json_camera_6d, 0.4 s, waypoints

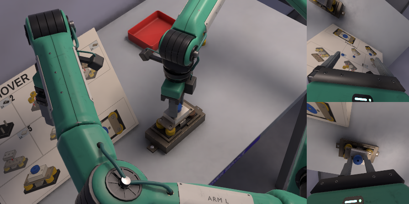R 61 11 1276, 2 66 75, 36 -71 61, 37. L -198 -2 1092, 2 65 76, -42 69 -59, 110. Camera 1073, -1 -65 -76
{"right": {"position": [0.061, 0.011, 1.276], "rotation": [-0.932, -0.264, 0.249, 0.363, -0.706, 0.608], "gripper": 0.037}, "left": {"position": [-0.198, -0.002, 1.092], "rotation": [0.909, 0.305, -0.283, -0.416, 0.692, -0.590], "gripper": 0.110}}

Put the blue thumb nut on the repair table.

{"right": {"position": [0.060, 0.011, 1.276], "rotation": [-0.935, -0.257, 0.245, 0.355, -0.709, 0.610], "gripper": 0.001}, "left": {"position": [-0.199, -0.002, 1.092], "rotation": [0.909, 0.306, -0.282, -0.416, 0.691, -0.591], "gripper": 0.110}}
